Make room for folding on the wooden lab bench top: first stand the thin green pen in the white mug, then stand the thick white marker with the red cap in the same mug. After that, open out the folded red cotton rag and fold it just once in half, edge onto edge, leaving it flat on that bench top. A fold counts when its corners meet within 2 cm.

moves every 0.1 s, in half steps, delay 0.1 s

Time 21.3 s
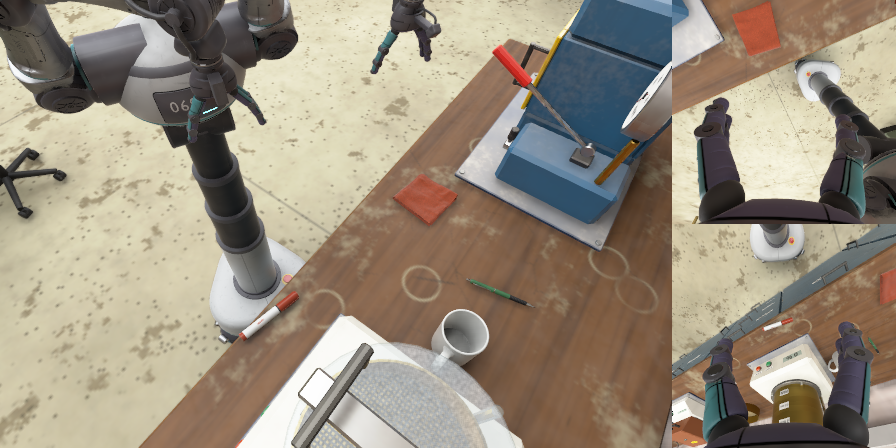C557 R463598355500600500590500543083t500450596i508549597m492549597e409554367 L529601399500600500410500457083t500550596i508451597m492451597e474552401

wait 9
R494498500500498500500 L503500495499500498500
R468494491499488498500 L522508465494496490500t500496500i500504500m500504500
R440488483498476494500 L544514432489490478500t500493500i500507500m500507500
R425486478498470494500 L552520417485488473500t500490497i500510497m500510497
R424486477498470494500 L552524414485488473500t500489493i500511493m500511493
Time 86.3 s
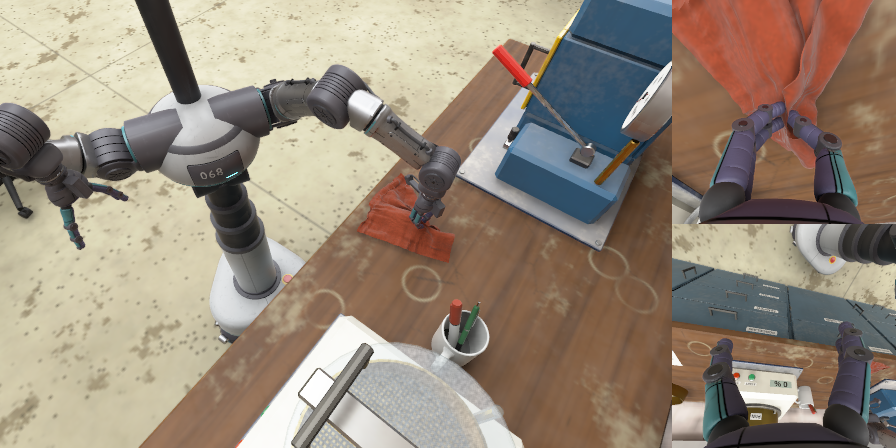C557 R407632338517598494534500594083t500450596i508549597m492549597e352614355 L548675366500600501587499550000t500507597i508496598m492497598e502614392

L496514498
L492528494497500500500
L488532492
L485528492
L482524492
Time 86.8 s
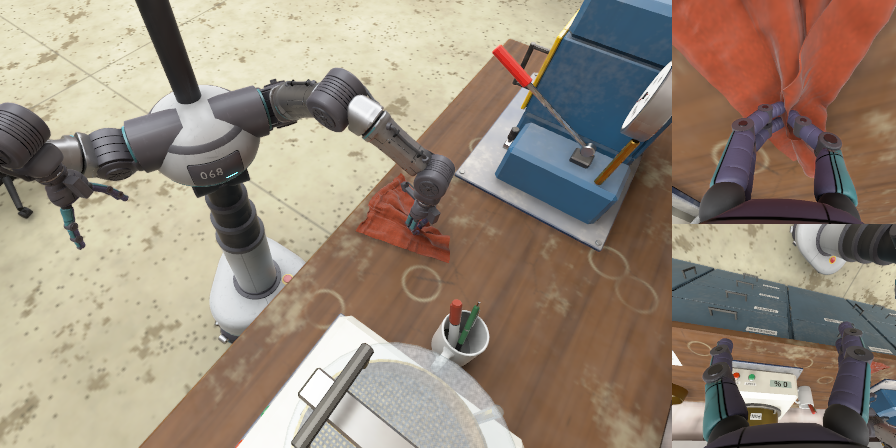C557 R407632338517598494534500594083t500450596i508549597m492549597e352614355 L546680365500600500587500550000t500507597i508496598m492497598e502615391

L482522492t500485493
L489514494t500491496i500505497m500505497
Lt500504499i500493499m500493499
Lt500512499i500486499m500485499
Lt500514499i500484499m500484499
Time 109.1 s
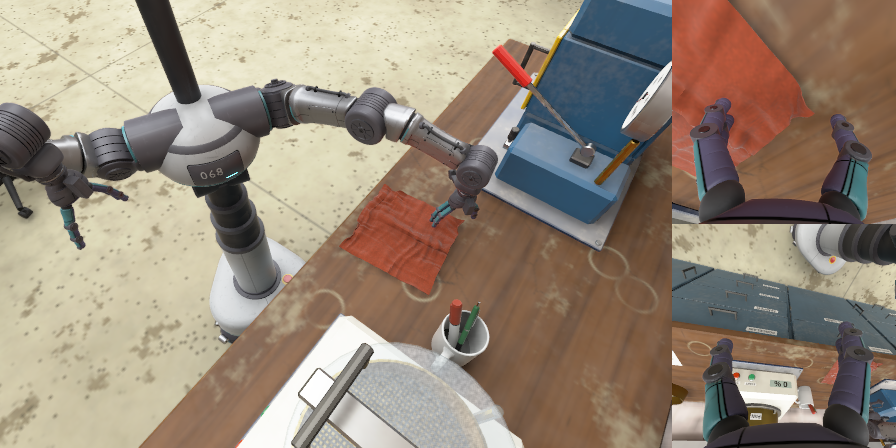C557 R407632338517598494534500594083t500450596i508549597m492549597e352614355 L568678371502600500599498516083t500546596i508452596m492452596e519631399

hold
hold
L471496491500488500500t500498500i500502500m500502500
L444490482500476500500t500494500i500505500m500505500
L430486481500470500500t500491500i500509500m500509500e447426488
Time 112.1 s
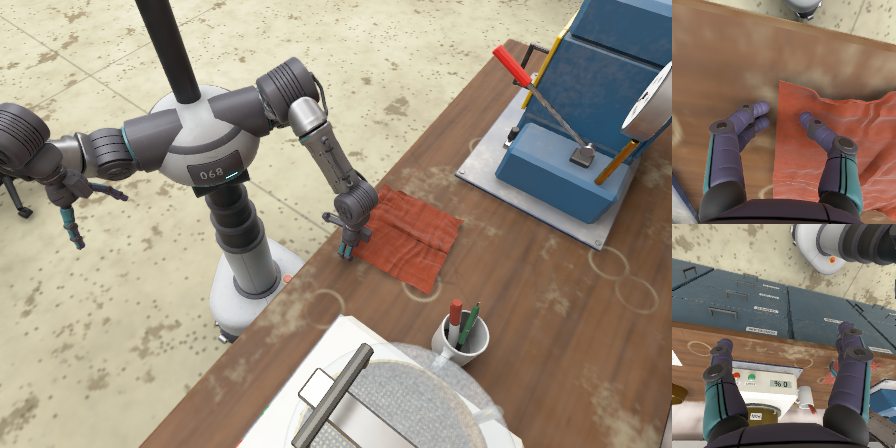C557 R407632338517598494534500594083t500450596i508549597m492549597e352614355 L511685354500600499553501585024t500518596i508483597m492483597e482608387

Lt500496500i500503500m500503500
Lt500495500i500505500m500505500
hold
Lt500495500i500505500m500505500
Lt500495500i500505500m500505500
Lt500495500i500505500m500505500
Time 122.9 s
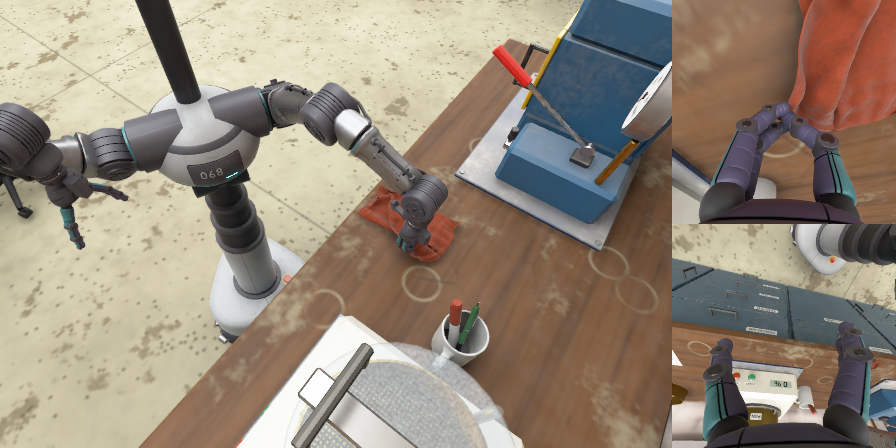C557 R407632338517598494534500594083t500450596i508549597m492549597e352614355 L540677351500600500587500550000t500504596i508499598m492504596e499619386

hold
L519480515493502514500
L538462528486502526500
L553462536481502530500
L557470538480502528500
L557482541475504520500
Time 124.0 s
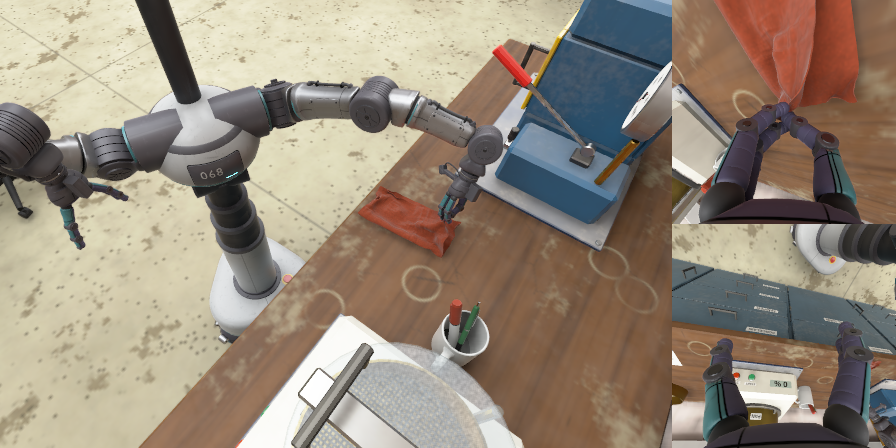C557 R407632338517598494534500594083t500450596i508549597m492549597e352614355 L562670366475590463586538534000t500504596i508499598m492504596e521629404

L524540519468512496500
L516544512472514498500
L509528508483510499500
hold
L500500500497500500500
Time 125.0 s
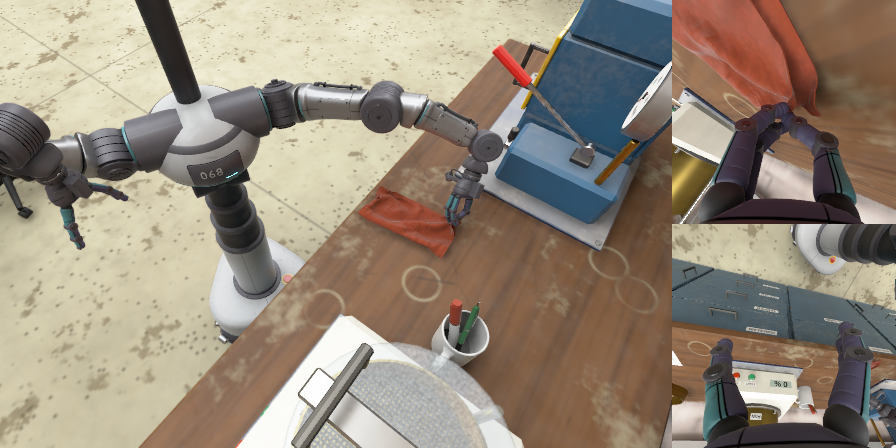C557 R407632338517598494534500594083t500450596i508549597m492549597e352614355 L568679370475579444591540515000t500503596i508499597m492504596e527637412

L505500503
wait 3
Li500510495
Lt500495497i500505497m500501499
Lt500504500i500496499m500491501
Lt500510500i500489499m500484501
Lt500512501i500488500m500485501
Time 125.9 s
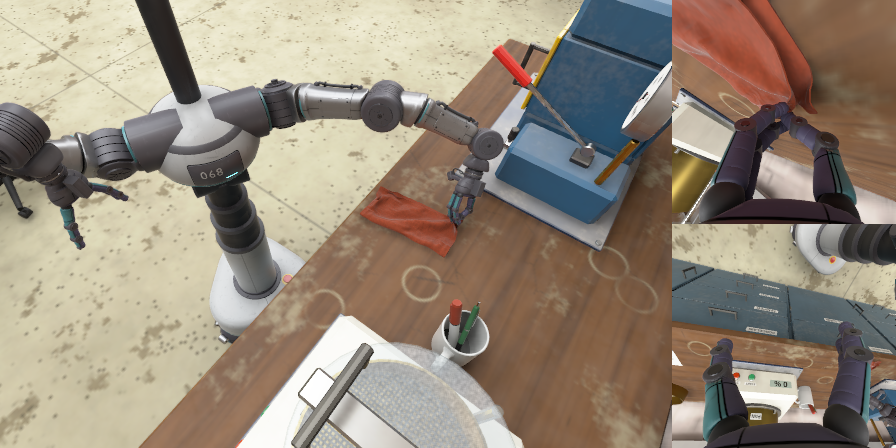C557 R407632338517598494534500594083t500450596i508549597m492549597e352614355 L569679370477579443592537515000t500503595i508498597m492502596e527637413

Lt500511501i500489500
Lt500505500i500495500m500494500
Lt500501500
hold
hold
L508482503503498492500
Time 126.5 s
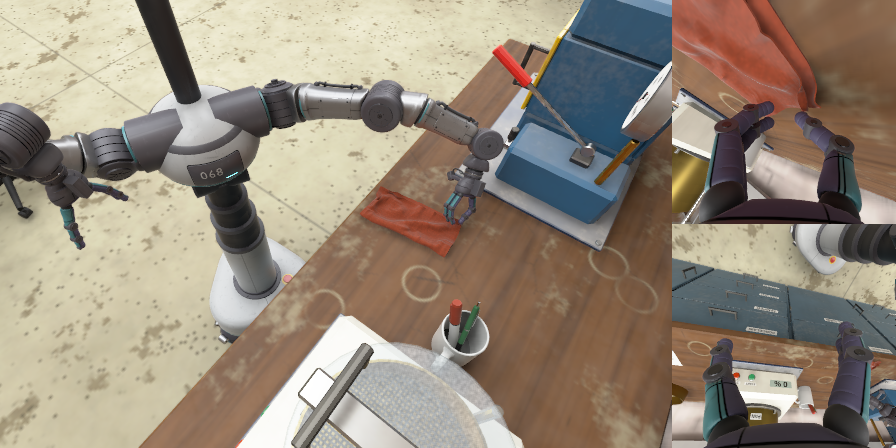C557 R407632338517598494534500594083t500450596i508549597m492549597e352614355 L569679370477579443592537515016t500515596i508487597m492487597e527637413

L515466508508496485500
L508458506518496487500
L496460501528496489500
L486464496530500489500e475460469
L479470494530504489500
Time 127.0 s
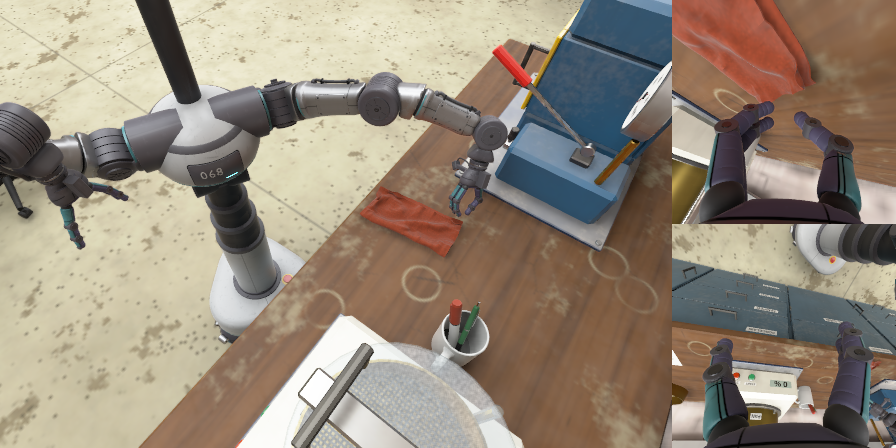C557 R407632338517598494534500594083t500450596i508549597m492549597e352614355 L571672371486587453594527521016t500514596i508487597m492487597e525630412

L479476494532506488500
L478484496532506488500
L476490494530506489500
L476498494532506491500
L476506494532506491500
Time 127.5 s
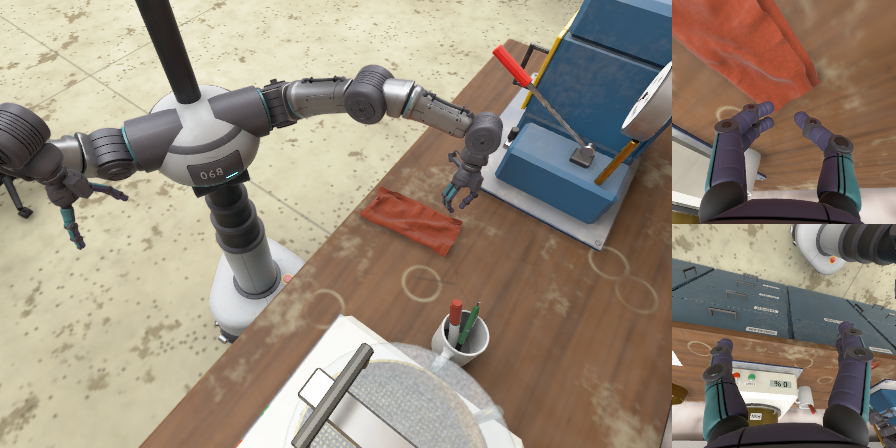C557 R407632338517598494534500594083t500450596i508549597m492549597e352614355 L565666370494598480597510522016t500514596i508487597m492487597e518622403

L479510494530506492500
L487506498519504494500
hold
L498500501
hold
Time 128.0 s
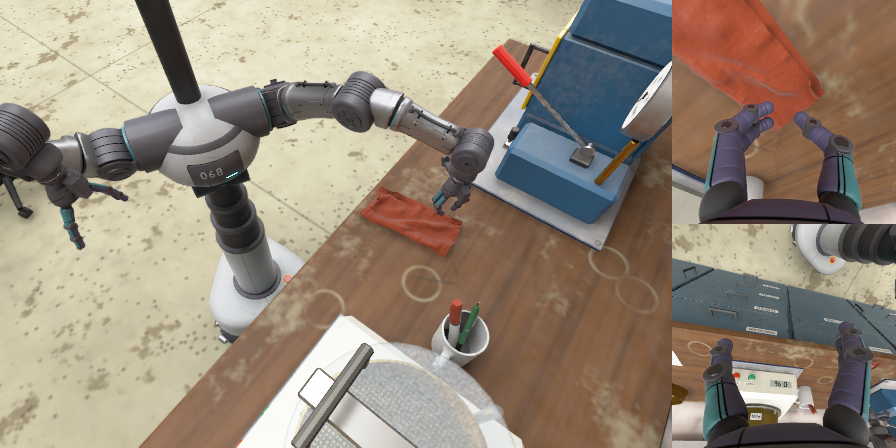C557 R407632338517598494534500594083t500450596i508549597m492549597e352614355 L561668370500600501598500519016t500514596i508487597m492487597e513621397

hold
L502516493500488500500
L504530486500474497500
L504538483500468497500
L501540483500470497500
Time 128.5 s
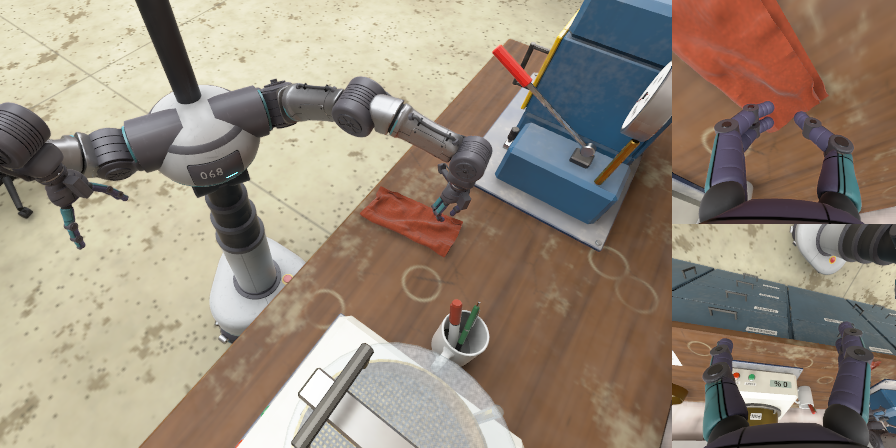C557 R407632338517598494534500594083t500450596i508549597m492549597e352614355 L562672368501600501595499531016t500514596i508487597m492487597e513623396

L501548486500476497500
L501554492500484497500
L502544496500492500500
L502528499t500502500i500498500m500498500
L503514503t500503500i500497500m500496500
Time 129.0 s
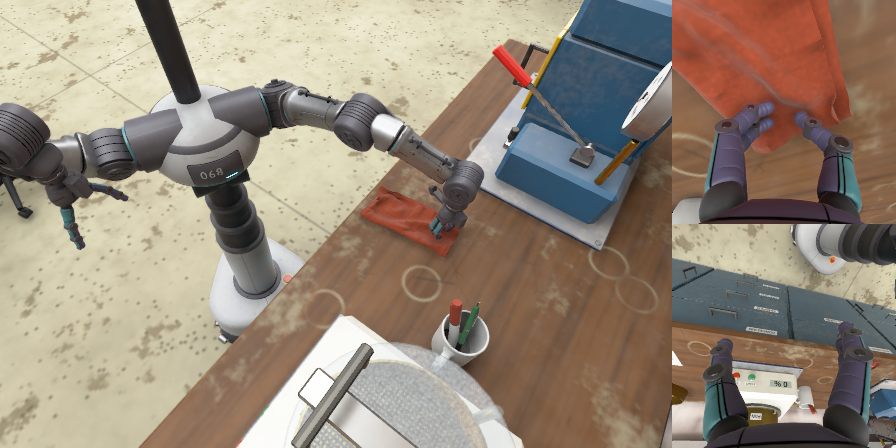C557 R407632338517598494534500594083t500450596i508549597m492549597e352614355 L562684365502600501589497545016t500514596i508487597m492487597e514629392

L504504505t500502500i500498500m500498500
L507502505t500504500i500495500m500494500
L508502503t500502500m500496500
L508502506t500505500i500493500m500493500
L508502506t500502500i500496501m500496501
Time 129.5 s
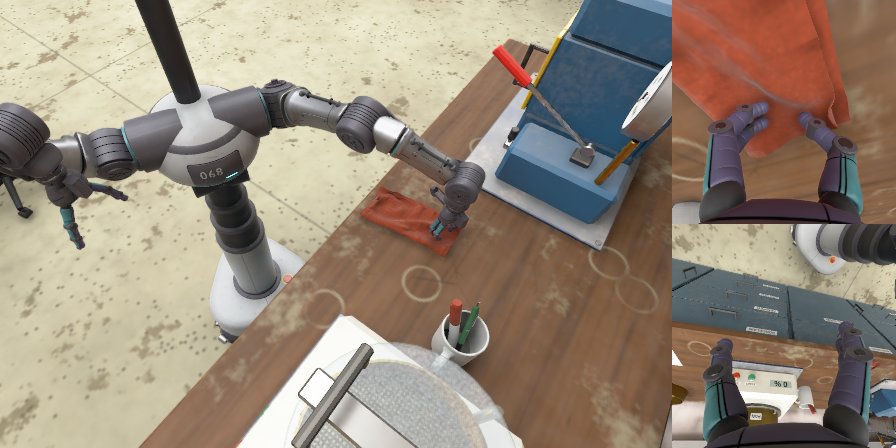C557 R407632338517598494534500594083t500450596i508549597m492549597e352614355 L563685366502600501589498545025t500518596i508482596m492482596e515631393

L508502503t500505500i500493500m500493500
L507502505t500503500i500495501m500495501
L508502506t500506500i500492500m500492500
L508502506t500503500i500495500m500495500
L507502505t500505500i500493500m500493500
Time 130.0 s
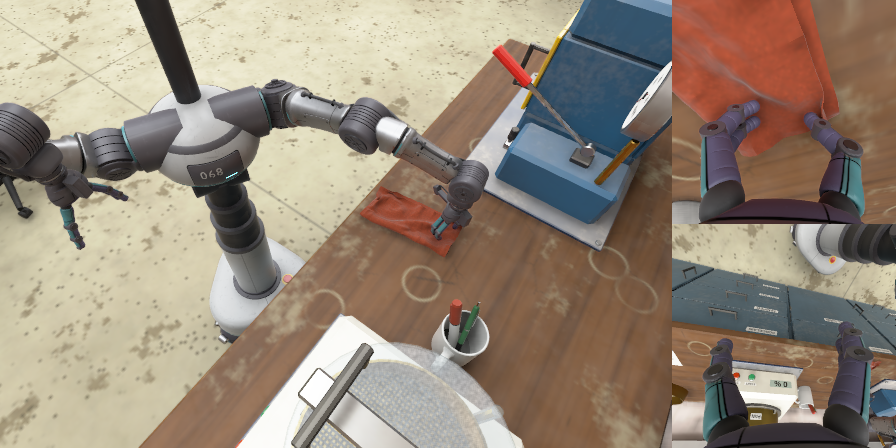C557 R407632338517598494534500594083t500450596i508549597m492549597e352614355 L565685367502600501589498546038t500523596i508474597m492474597e517633394

L507502505t500503500
L510502505t500506500i500493500m500493500
L510502505t500503500i500496500m500495500
L507502505t500506500i500494500m500494500
L507500505t500503500i500497500
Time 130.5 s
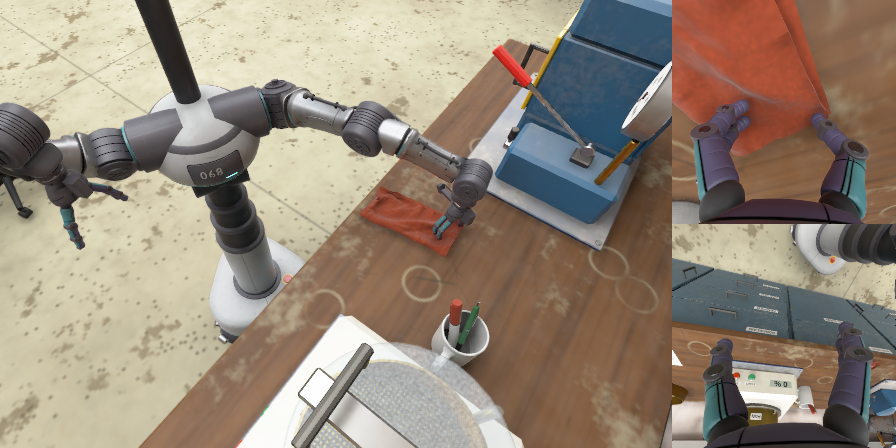C557 R407632338517598494534500594083t500450596i508549597m492549597e352614355 L567685368502600501589498546051t500529596i508466596m492466596e518636395

L507500505t500506500i500495500m500494500
L507500505t500508500i500492500m500492500
Lt500511500i500489499m500489499
L503494500t500510500i500488499m500488499
L500462500499500496500t500507500
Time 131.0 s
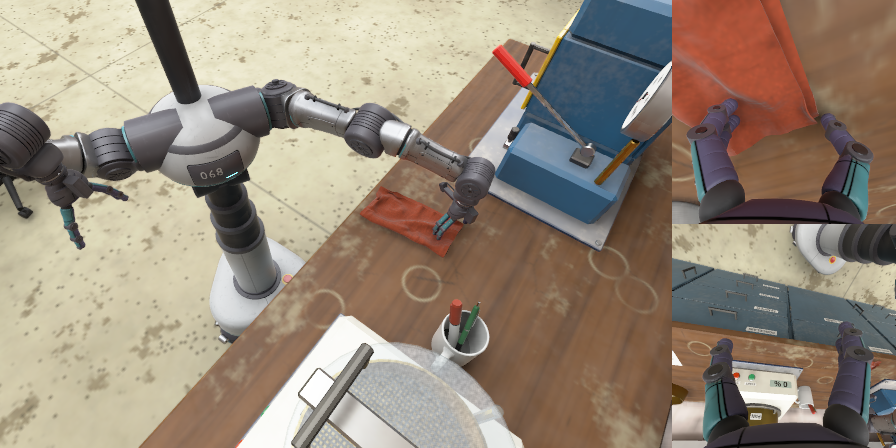C557 R407632338517598494534500594083t500450596i508549597m492549597e352614355 L569685369502600501589498545072t500539596i508456596m492456596e519638396

L500432500496500493500i500500501m500500501
L498446501i500505501m500506501
Li500506501
L500498500
Li500502500
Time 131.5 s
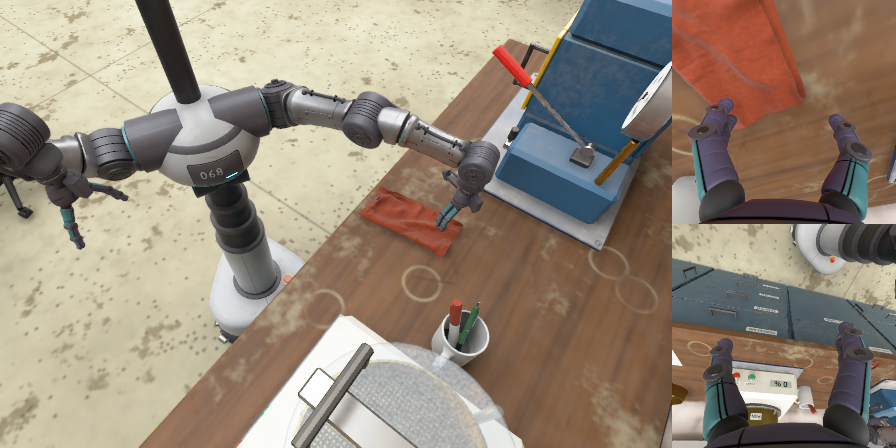C557 R407632338517598494534500594083t500450596i508549597m492549597e352614355 L569675369505600499589496545078t500544596i508455597m492456597e518632396

L496498501500498500500t500499500i500502500m500502500
L481494511498486501500t500496500i500505500m500505500
L465488520498472501500t500493500i500508500m500508500
L453488528498464501500t500490500i500511500m500511500e451424498
L448490529498462501500t500490500i500506500m500505500
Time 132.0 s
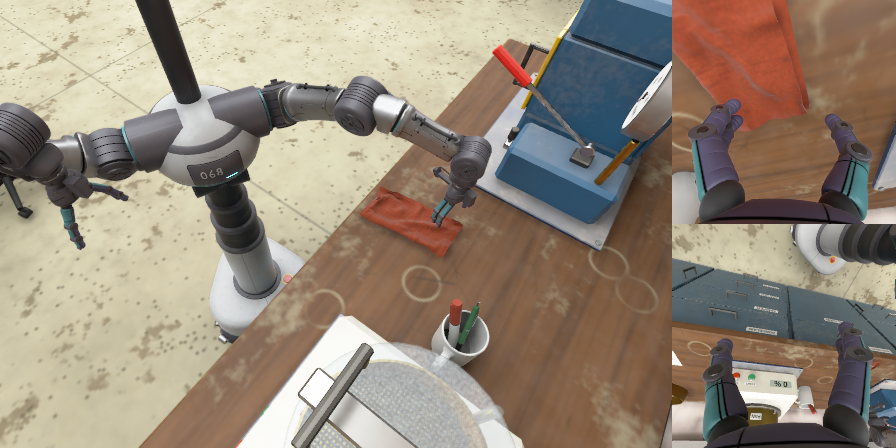C557 R407632338517598494534500594083t500450596i508549597m492549597e352614355 L564674371505600499582497557067t500540596i508462597m492462597e514623396

L450492531498462501500i500506500m500505500
L451494529500462503500t500502500i500502500
L451496529500462503500t500500501i500506500m500507500
L448500529498462504500t500504500i500502500m500502500
L450502531500464503500t500498499m500501500
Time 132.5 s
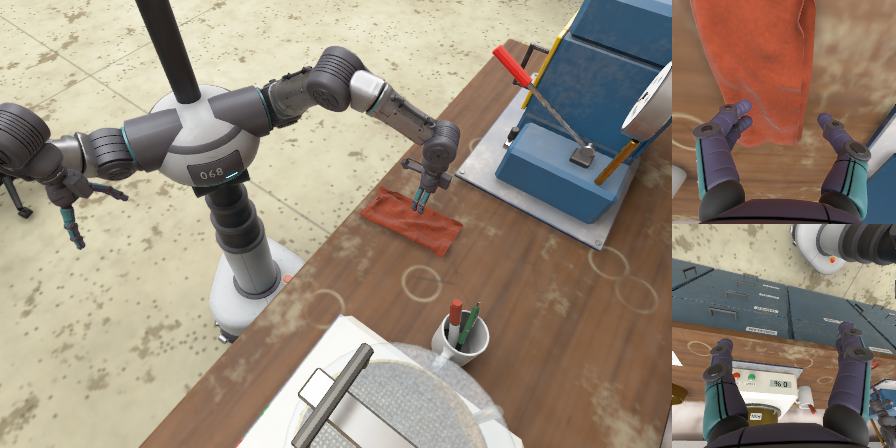C557 R407632338517598494534500594083t500450596i508549597m492549597e352614355 L550672379503600500557498582053t500534597i508470597m492470597e502609397

L451504529500464503500t500499499i500501500m500501500
L450506528500462503500t500493500i500504500m500505500
L450506528500462503500t500498500i500499500m500499500e459484496
L450510528500462503500i500499500m500499500e461486495
L453512528500464503500e466488498
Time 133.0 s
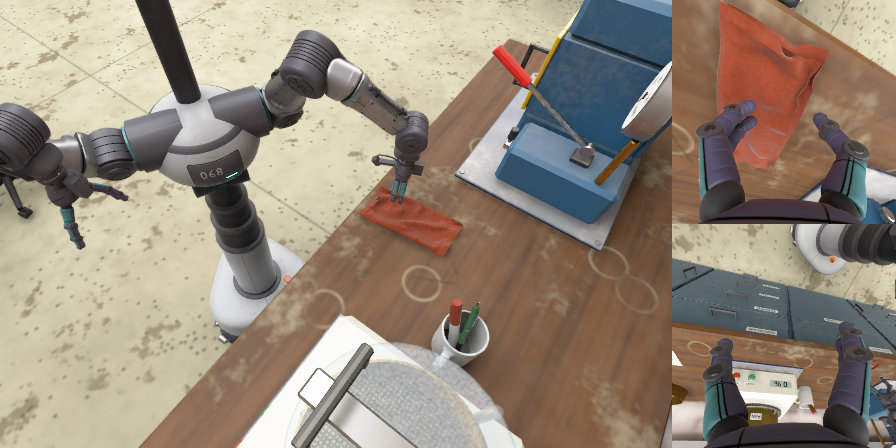C557 R407632338517598494534500594083t500450596i508549597m492549597e352614355 L537673387501600500526500597048t500531596i508472597m492472597e491602397

L469508519500478500500
L488502508500492500500
hold
hold
L517528483504502502500t500497500i500503500m500503500
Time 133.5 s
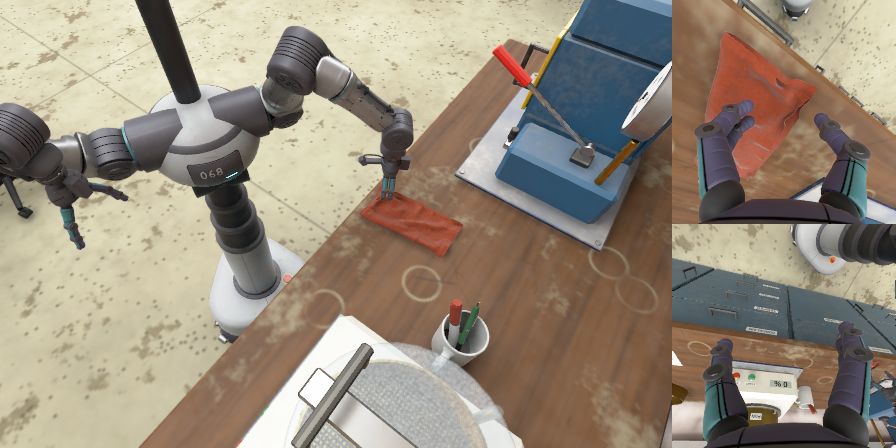C557 R407632338517598494534500594083t500450596i508549597m492549597e352614355 L532675390501600500512500599050t500531596i508470597m492470597e486601397

L529556469507502502500t500494500i500507500m500507500
L524554476506500500500t500490500i500510500m500510500
L509534492t500489500i500511500m500511500
L500514503t500493500i500505500m500505500
L500504506t500498500
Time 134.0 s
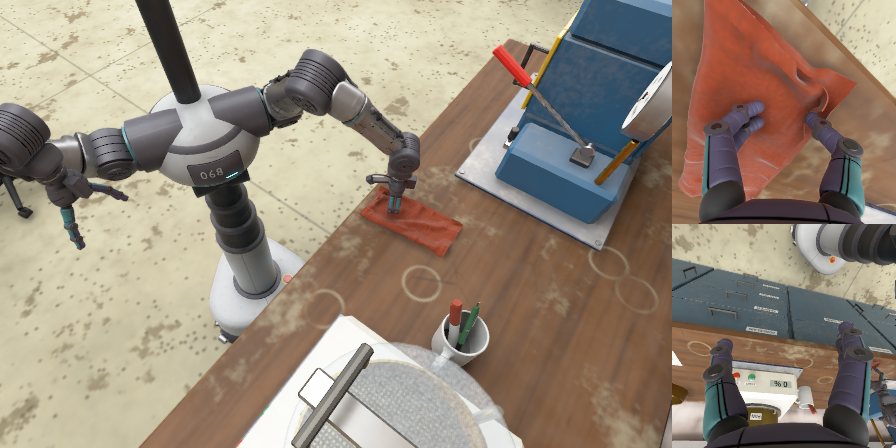C557 R407632338517598494534500594083t500450596i508549597m492549597e352614355 L536685386500600503513497599031t500522596i508479597m492479597e493607392

L501504507t500494498i500505499m500505499
L501502510t500492498i500507499m500507499
L501502510t500496499i500504500m500504500
L501502510t500502501i500499501m500499501
L501500507t500510501i500491501m500491501
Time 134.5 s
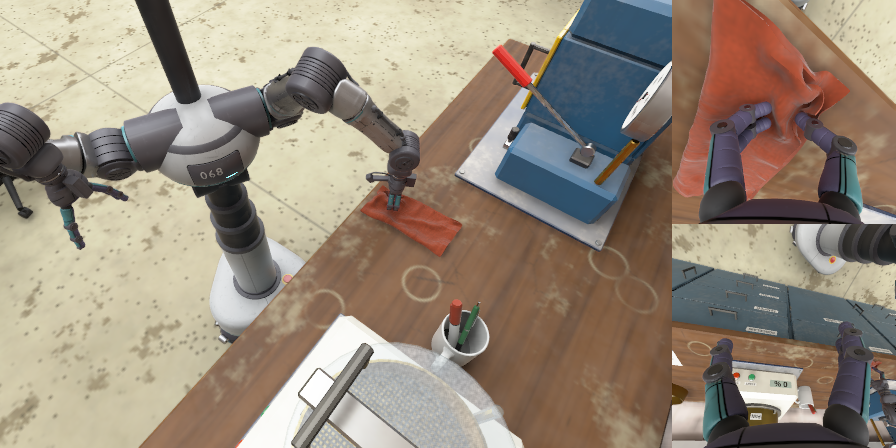C557 R407632338517598494534500594083t500450596i508549597m492549597e352614355 L536685388500600503513497599019t500515595i508485596m492484596e493607393

L502500509t500505501i500496501m500497501
L501502510t500507501i500493501m500494501
L499502508t500503501i500496501
L501502507t500505500i500493500m500493500
L502502509t500502500i500495500m500495500
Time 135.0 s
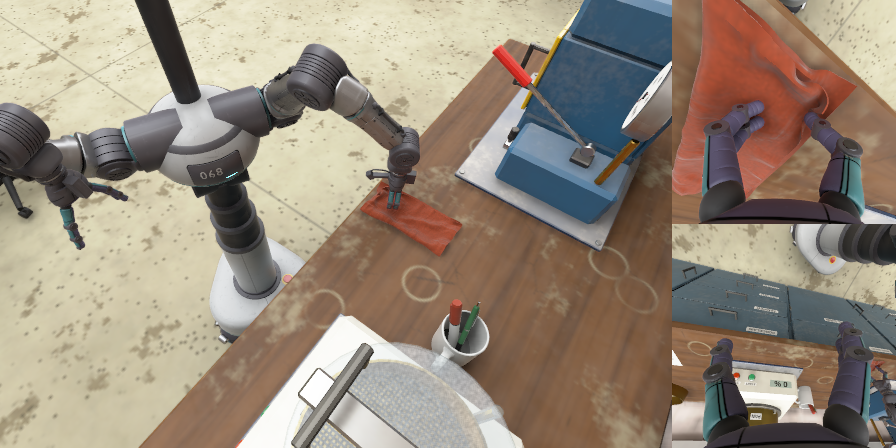C557 R407632338517598494534500594083t500450596i508549597m492549597e352614355 L536685389500600503513497599034t500523596i508478597m492478597e494606394

L501502510t500506500i500492500m500492500
L499502508t500507500i500490500m500489500
Lt500509500i500486500m500486500
L501496502t500508500i500485499m500485499
L500464500i500487499m500487499
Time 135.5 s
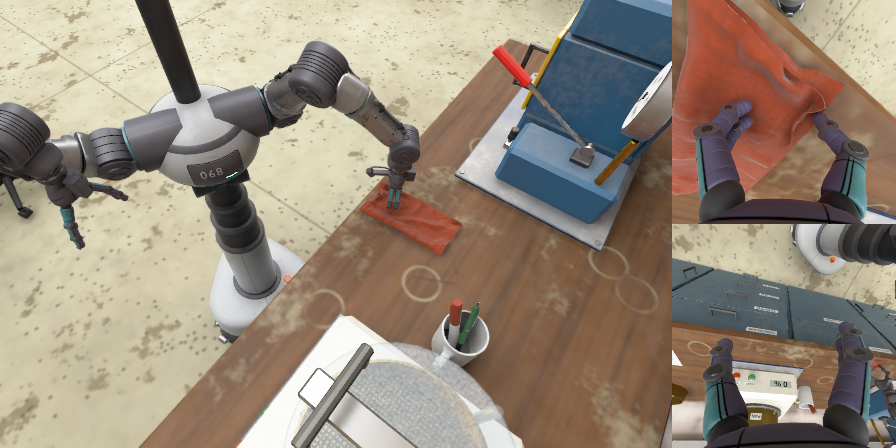C557 R407632338517598494534500594083t500450596i508549597m492549597e352614355 L536685391500600503513497599054t500532596i508466597m492466597e494606395

L500434500i500496499m500496499e466480506
L498446501i500504501m500504501
L498478501i500507501m500507501
hold
hold
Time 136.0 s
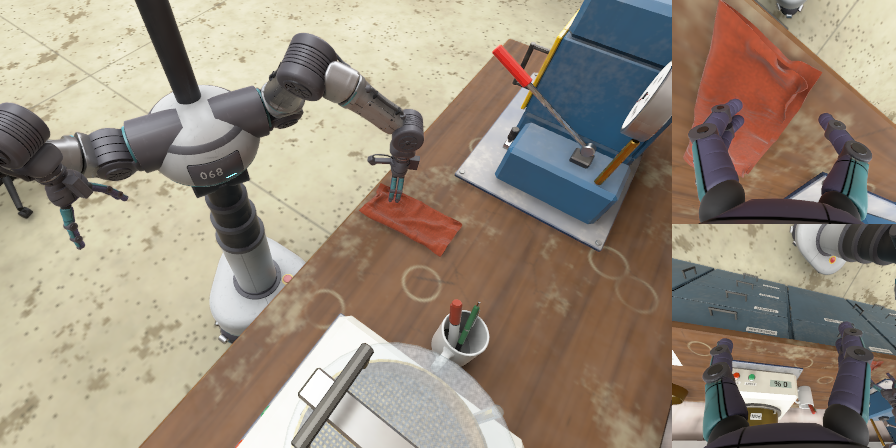C557 R407632338517598494534500594083t500450596i508549597m492549597e352614355 L536675391500600503513497599062t500535596i508462597m492462597e490603396

L500502494500498500500t500502500
L501504489500496500500t500498500i500504500m500504500
L501506486500494500500t500494500i500507500m500507500
L498508486500494500500t500490500i500510500m500510500
L498508486499494498500t500490500i500512500m500512500
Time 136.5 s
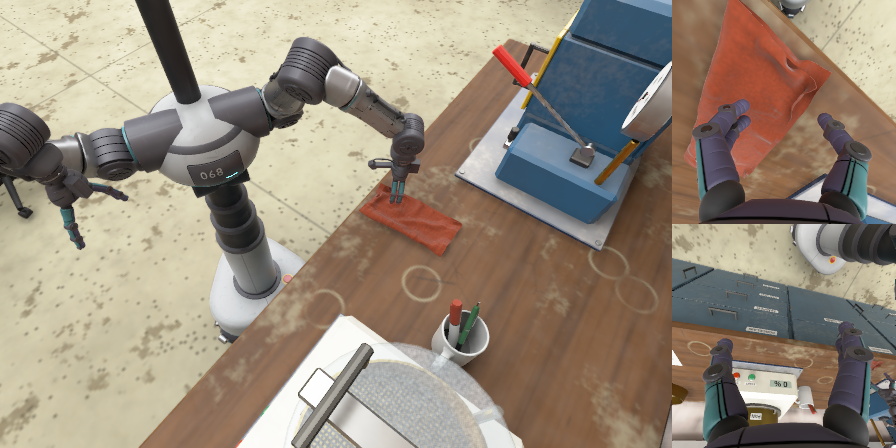C557 R407632338517598494534500594083t500450596i508549597m492549597e352614355 L537676389500600504510496599054t500533596i508468597m492468597e490604395

L499506487497496500500i500510500m500510500
L501506486498496501500t500495500i500505500m500505500
L501506486500494500500t500495500i500503500m500504500
L499506487500494500500t500500499i500504499m500504499
L499506487499494498500t500496499i500507499m500507499
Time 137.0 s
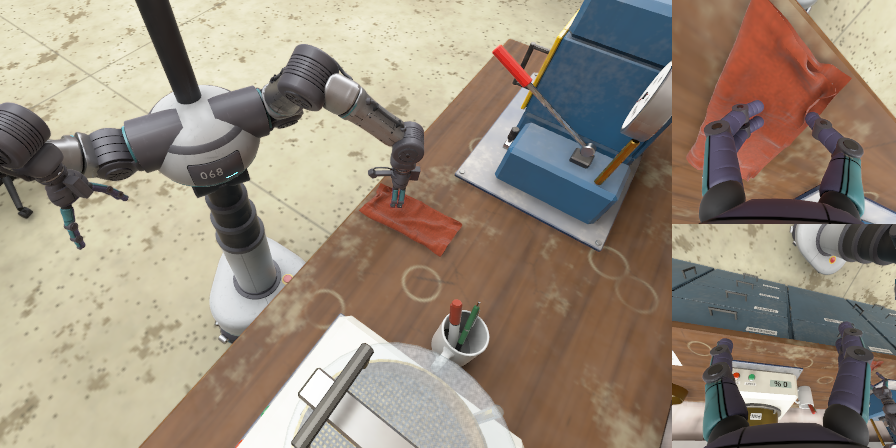C557 R407632338517598494534500594083t500450596i508549597m492549597e352614355 L536678385500600503505497600033t500523596i508478597m492479597e490606393

L499508487499494498500t500499500i500501500m500501500
L499508487t500494499i500502500m500502500
L501514492500498500500t500499501i500497501m500497501
L500520494500498500500
L499524498t500502500i500498500
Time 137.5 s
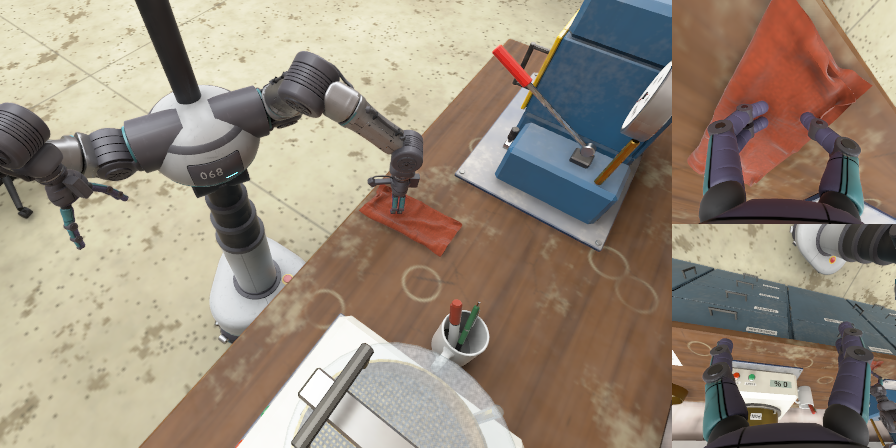C557 R407632338517598494534500594083t500450596i508549597m492549597e352614355 L536681382500600502501498600027t500520596i508481597m492481597e490607391

L498524501
L501516504t500503500i500497500m500497500
L501506504t500501500i500498500m500499500
L500502506t500504500i500495500m500495500
L501502507t500501500i500497500m500497500
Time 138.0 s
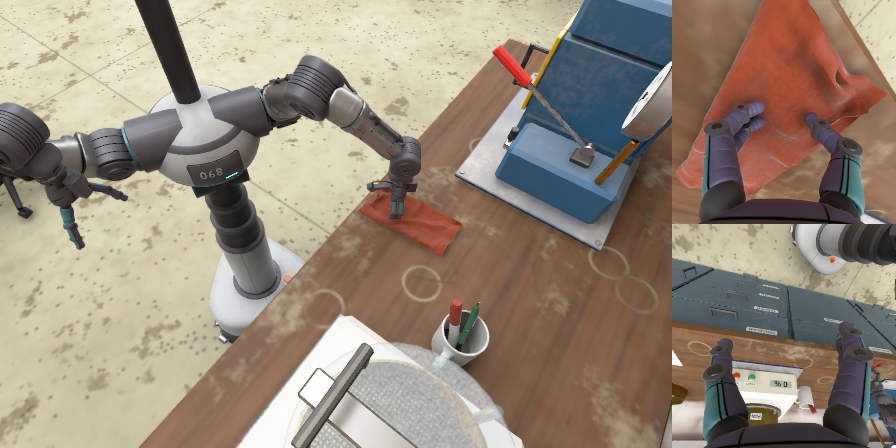C557 R407632338517598494534500594083t500450596i508549597m492549597e352614355 L536685382500600502501498600033t500522596i508478597m492478597e492609390

L501502507t500505500i500494500m500494500
L501502507t500502500i500496500m500497500
L501502507t500505500i500493500m500494500
L501502507t500502500i500496500m500496500
L501500507t500505500i500493500m500493500
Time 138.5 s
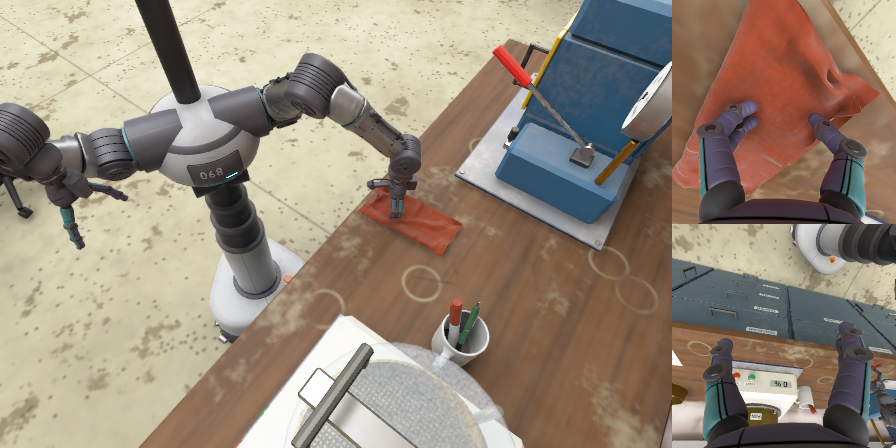C557 R407632338517598494534500594083t500450596i508549597m492549597e352614355 L536685384500600502501498600043t500527596i508472596m492472596e493608391

L501500507t500502500i500495500m500496500
L501500507t500505500i500493500m500493500
L501500507t500502500i500495500m500496500
L500500506t500505500i500493500m500493500
L500500506t500503500i500496500m500496500
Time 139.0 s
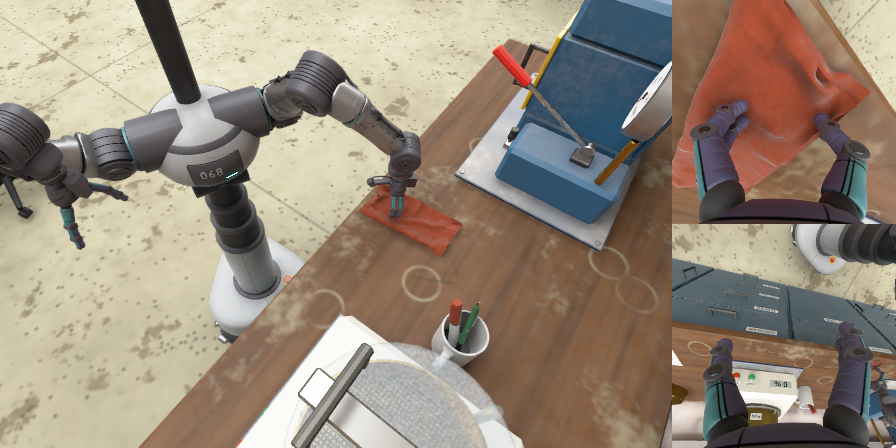C557 R407632338517598494534500594083t500450596i508549597m492549597e352614355 L537685386500600502501498600055t500531596i508465596m492465596e493608392

L500500506t500506500i500494500m500494500
L499502508t500503500i500496500m500497500
L499500508t500506500i500494500m500494500
L500500506t500509500i500492499m500492499
Li500492499m500492499
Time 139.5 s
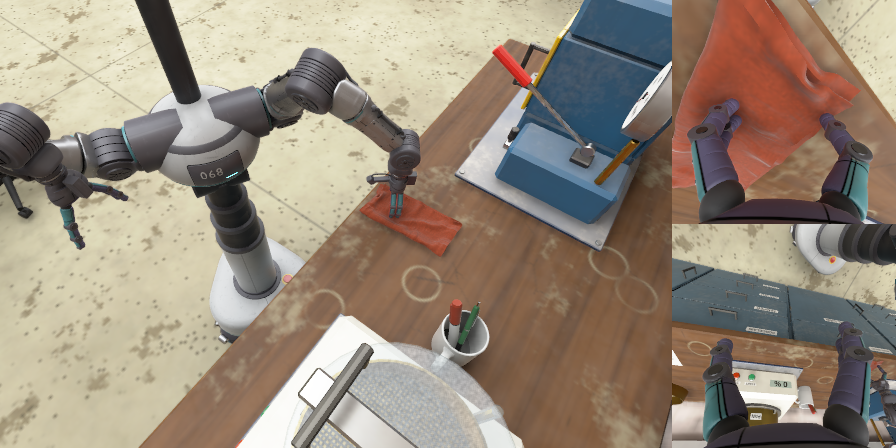C557 R407632338517598494534500594083t500450596i508549597m492549597e352614355 L536685388500600502501498600068t500537596i508458596m492458596e493607393

L500498500i500497500m500496500
L500480500m500500501e489496496
L500462500i500503501m500504501
L498454501i500503501
L500456503i500503500
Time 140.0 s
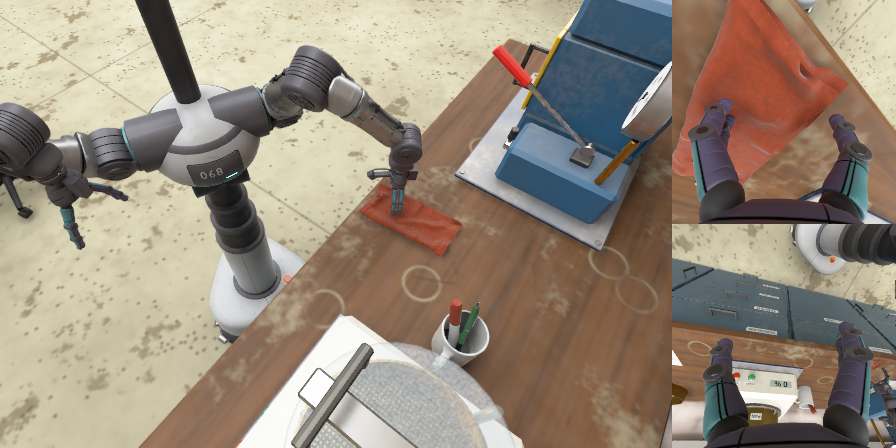C557 R407632338517598494534500594083t500450596i508549597m492549597e352614355 L536680388500600502501498600079t500545596i508454596m492455597e491606392

L501472502i500502500
L500490500
Lt500499500
hold
L500494506t500502500i500498500m500498500
L498468525t500506500i500494500m500494500
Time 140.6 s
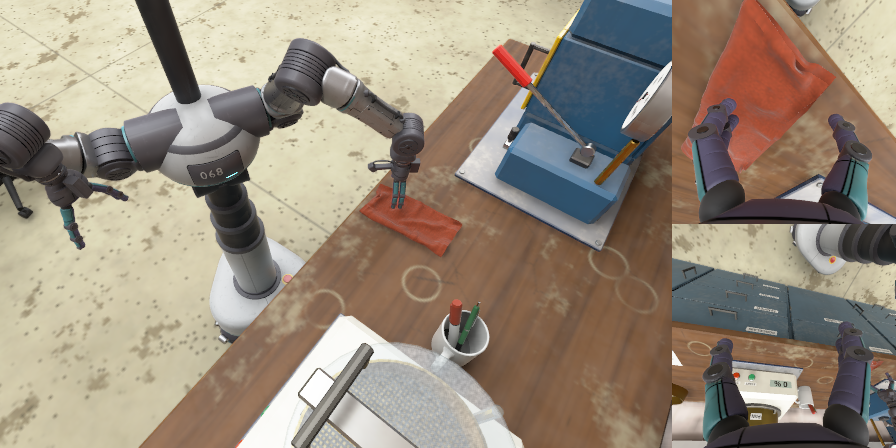C557 R407632338517598494534500594083t500450596i508549597m492549597e352614355 L536675388500600502501498600076t500544596i508457597m492457597e489604394

L497438551498500501500
L493428568
L492432576497500500500e474468546
L492444584e477474544
L492456582498500501500e484484530
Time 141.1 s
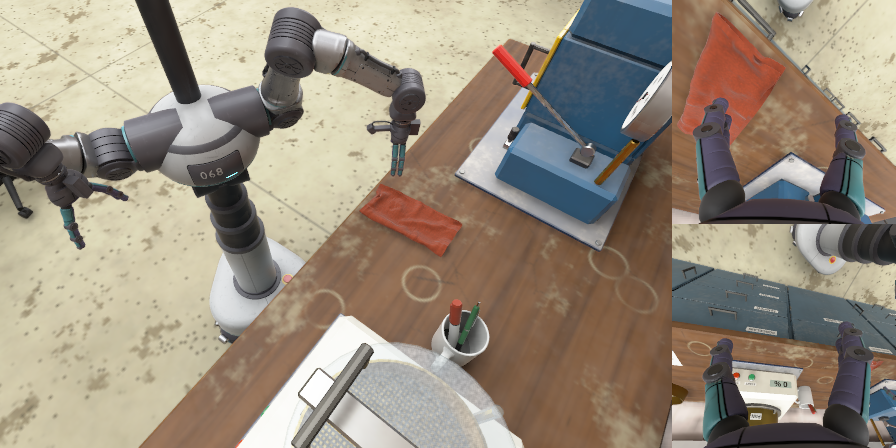C557 R407632338517598494534500594083t500450596i508549597m492549597e352614355 L535659403500600500501500600083t500550596i508450597m492450597e484597403

L494476553e492494512
hold
L500498503
hold
hold
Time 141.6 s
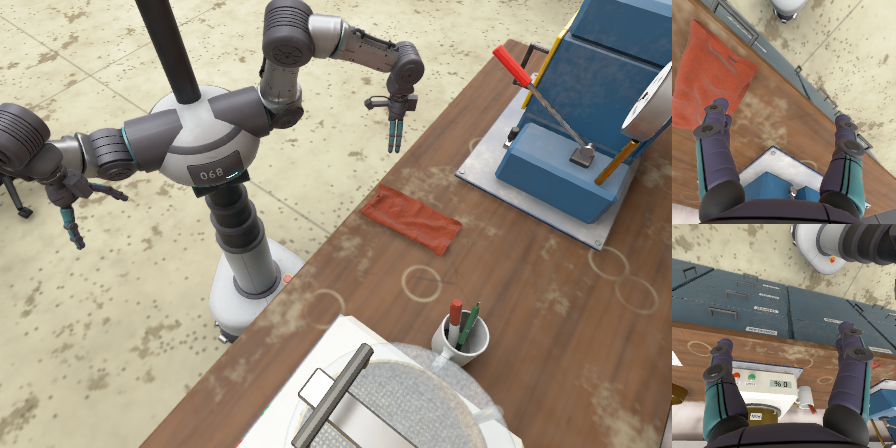C557 R407632338517598494534500594083t500450596i508549597m492549597e352614355 L534655413500600500501500600083t500550596i508450597m492451597e482594407

hold
hold
hold
hold
hold
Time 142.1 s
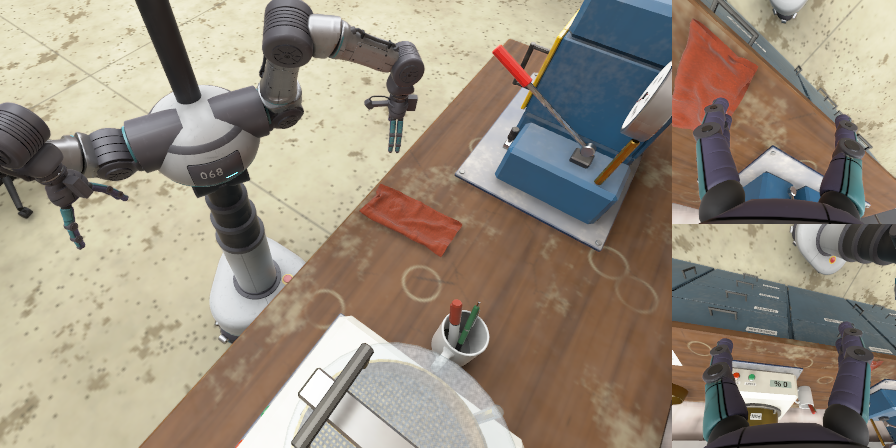C557 R407632338517598494534500594083t500450596i508549597m492549597e352614355 L534655413500600500501500600083t500550596i508450597m492451597e482594407

hold
hold
hold
hold
hold
hold
hold
L500500500
done
